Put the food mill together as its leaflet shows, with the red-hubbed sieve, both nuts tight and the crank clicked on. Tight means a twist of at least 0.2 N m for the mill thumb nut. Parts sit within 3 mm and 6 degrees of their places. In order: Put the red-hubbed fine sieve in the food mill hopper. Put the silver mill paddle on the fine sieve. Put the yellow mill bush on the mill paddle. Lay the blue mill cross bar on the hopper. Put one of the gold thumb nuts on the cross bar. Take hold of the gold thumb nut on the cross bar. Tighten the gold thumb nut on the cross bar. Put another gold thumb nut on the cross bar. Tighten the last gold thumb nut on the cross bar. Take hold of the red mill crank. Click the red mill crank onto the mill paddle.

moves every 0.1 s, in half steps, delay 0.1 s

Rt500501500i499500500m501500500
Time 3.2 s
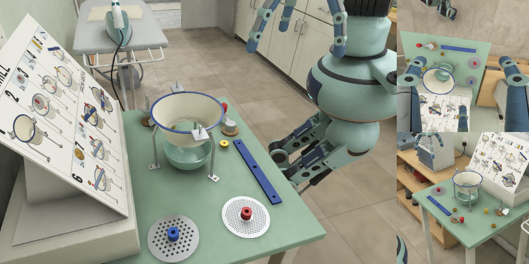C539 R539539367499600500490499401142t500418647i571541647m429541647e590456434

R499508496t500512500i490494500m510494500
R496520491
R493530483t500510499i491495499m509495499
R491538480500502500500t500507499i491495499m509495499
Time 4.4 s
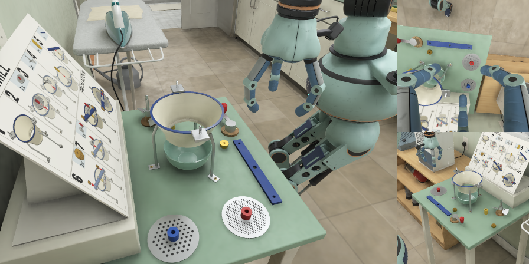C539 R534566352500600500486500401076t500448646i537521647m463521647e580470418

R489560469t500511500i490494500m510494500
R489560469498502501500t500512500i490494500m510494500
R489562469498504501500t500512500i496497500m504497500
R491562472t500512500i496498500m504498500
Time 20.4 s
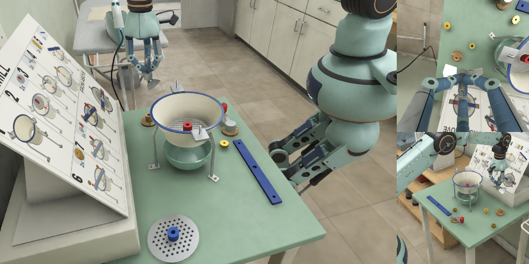C539 R465573419499600500499500400004t500488645i507504643m492504644e548490443

R552440431502514499500
R562464417502514499500
R564486413499512498500
R565504412499512498500
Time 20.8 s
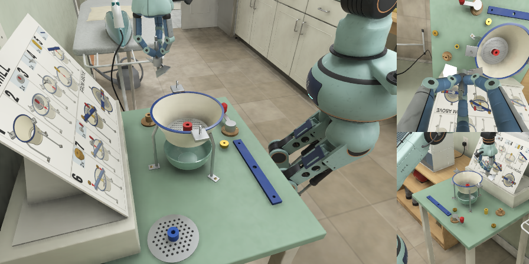C539 R477562403500600500489500401004t500488645i507504643m492504644e556481436

R565518414500512500500
R556540423500510500500
R545554438499508498500
R526562463499506498500i482488487m518488487
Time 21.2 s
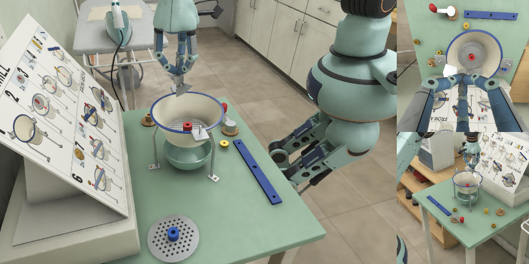C539 R490568386500600500481500402004t500488645i507504643m492504644e560480429

R513564484
R505554494
R502540499
R500520500
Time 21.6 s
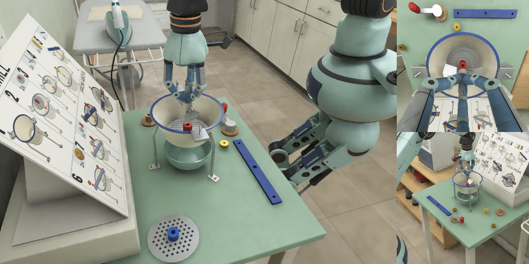C539 R493580382500600500479500402004t500488645i507504644m492504644e558484427

hold
hold
R500500500
R500504500
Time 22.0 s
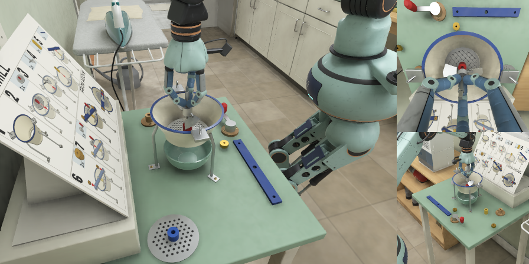C539 R493582382500600500479500402004t500488645i507504644m492504644e558484427

R500508500503500501500
R500510500504500499500
R501512497504500499500
R499510498
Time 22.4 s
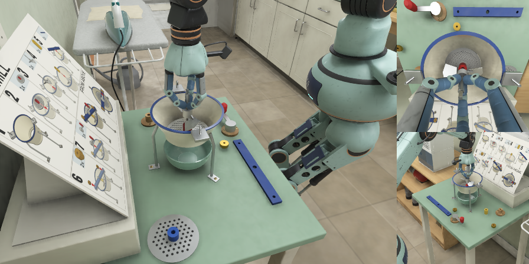C539 R493584382500600502479502402004t500488645i507504644m492504644e558486425

R499510498503502501500
R500510500
R502510499
R500510500
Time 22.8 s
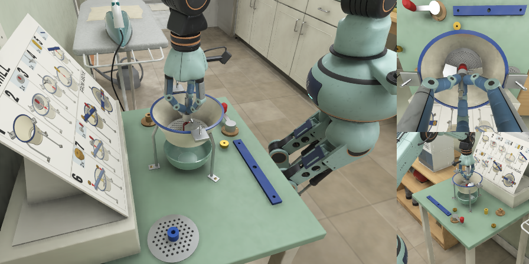C539 R493586382500600503478503403004t500488645i507504644m492504644e557487424

R500510500
R500510500t500518489i483488487m517488486
R500510500
R500508500
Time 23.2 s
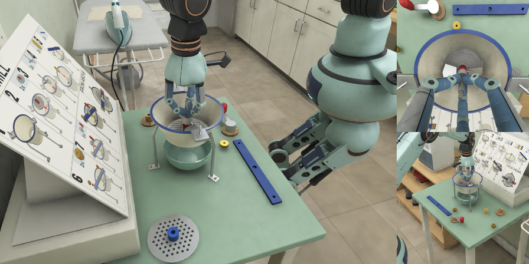C539 R492589382500600503478503403004t500488645i508504644m492504644e556488424

R500508500
R500510500
R500510500
hold
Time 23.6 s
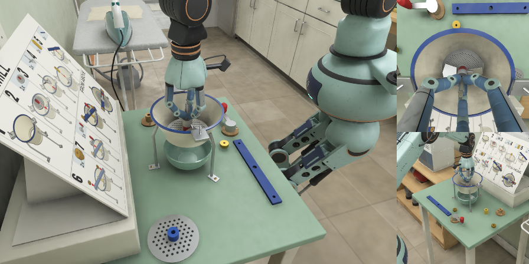C539 R492590382500600503478503403004t500488645i508504643m492504644e556489424

R500500500
hold
R500500500
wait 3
R500500500500498500500t500509495i491493494m509493494
Rt500501500i499500500m501500500
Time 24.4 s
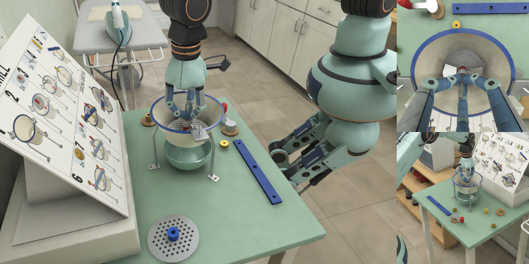C539 R493590382500600503478503402004t500488645i508504644m492504644e556489424

Rt500498500i502501500m498501500
R500496500t500497500i502501500m498501500
R500480500500502500500
R500458500t500500499m500500499
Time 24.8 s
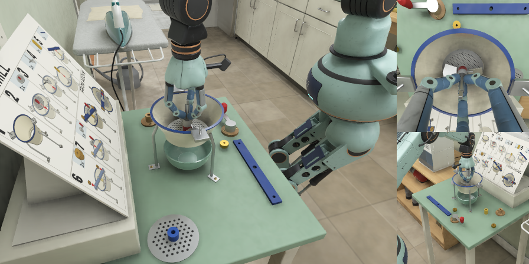C539 R493589382500600503479503402009t500485645i510505644m490506644e557488424

R498438504t500491501i510506501m490506501
R495428513t500490501i512507502m489507502
R484438545499498498500t500491501m489506502
R473458577496496498500t500495501i506504502m494504502
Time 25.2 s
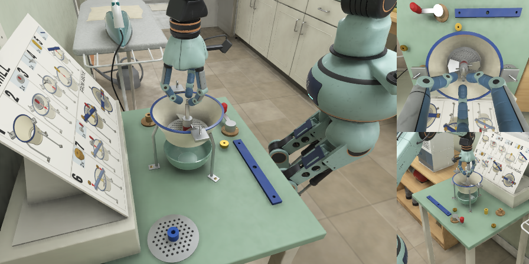C539 R492576384500600503478503402028t500477646i519510645m482511645e559482428

R463478598496494498500i503502501
R461494606496494498500m498501501
R463508605494494499500
R463518605494494499500
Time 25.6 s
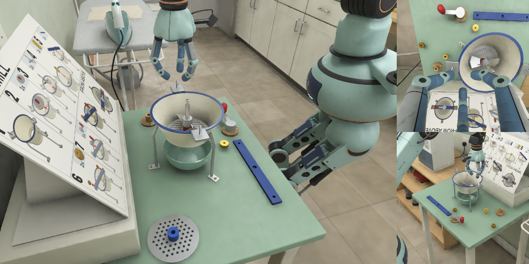C539 R484572405501600500482500402037t500473646i523513647m477513647e557479440

R465544594494494499500
R472572580496494498500
R479594558496496498500
R486602536494496499500
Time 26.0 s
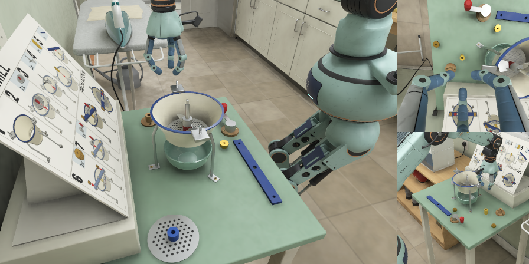C539 R477584424503600496487496401037t500473647i523513647m477513647e550485448

R494604519496496501500
R500602507
R502590499
R502576496
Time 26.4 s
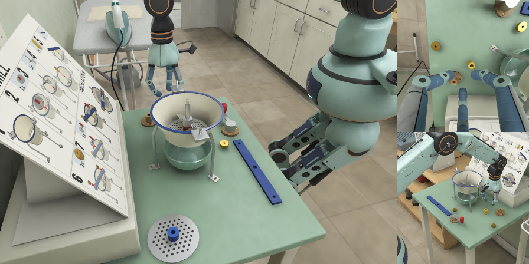C539 R476606428504600493489494401037t500473647i523513647m477513647e543496448

R503556491
R506536484
R505518487500498500500
hold
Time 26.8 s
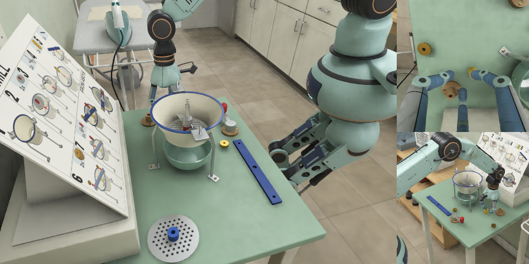C539 R477617426503600493489494401037t500473647i523513647m477513647e541501446

R500500500
hold
R502502499
R503508493
R502516489
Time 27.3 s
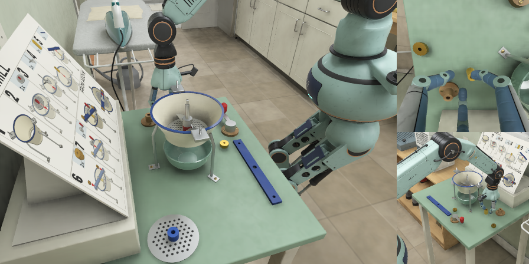C539 R477618425504600493490494401037t500473647i523513647m477513647e541502446

R503520483
R505522482t500501500m501500500
R504520485t500505499i494497498m506497498
R504518488t500503500i498499500m503499500
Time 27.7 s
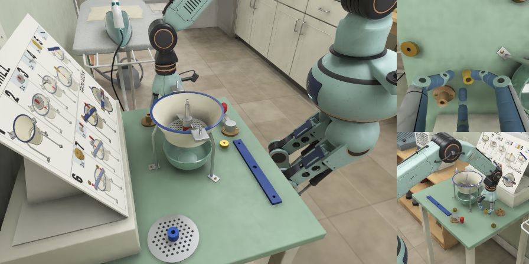C539 R478622422504600493490494401037t500474646i523513647m477513647e540505444

R505514489498500501500t500505498i493496497m508496497
R503510491t500503501i498499501m502498501
R502504496500502500500t500503501i498499501m503498501
R500502500t500502501i499499501
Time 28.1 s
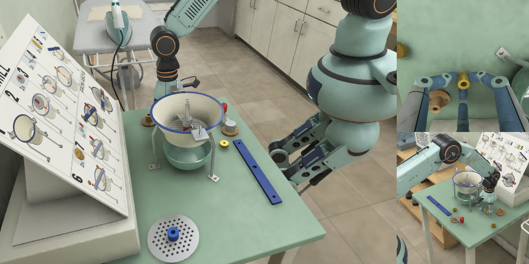C539 R479625419503600493489493401025t500479646i518510646m483510646e540506443

Rt500505500i497498500m504498500
Rt500505500i496498500m505497500
Rt500505500m505497500
Rt500503498i496498498m504497497
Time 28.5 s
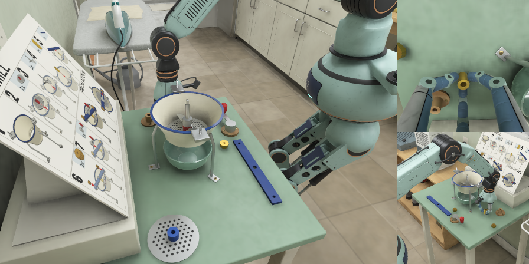C539 R479625420503600493489493401020t500483647i516509647m485509647e540506443

Rt500509495i489493494m512493493
Rt500515492i482489489m519489488
R500498500t500516492i481489488m520489487
R496486508m519489488
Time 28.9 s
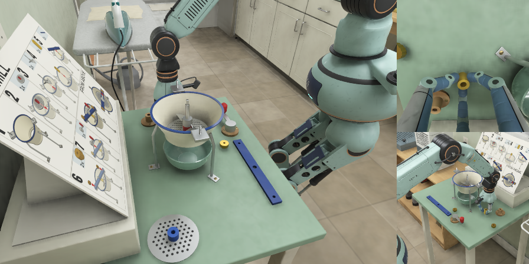C539 R479625420503600493489493401017t500484646i515509646m487508646e540506443

R494472519
R488458532
R487448538m519490488
R489426530
